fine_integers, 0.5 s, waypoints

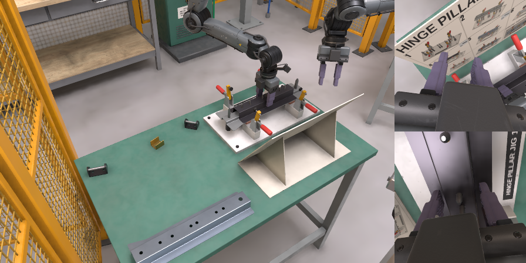R 184 16 100, 0 0 -100, -78 -62 0, 58. L 327 210 302, 39 0 -92, -9 -100 -4, 38. Base. Camera 1329 -118 986, -72 -10 -69, -12 99 -2
18417,1634,9972,-28292,13611,1,5772,32698,21030,30235,-30567,1519,-6204,3827,0,0,0

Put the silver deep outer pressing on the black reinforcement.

18573,1616,18967,-28318,13632,-84,5772,32721,21009,30238,-30567,1519,-6204,3827,17,-4,-1
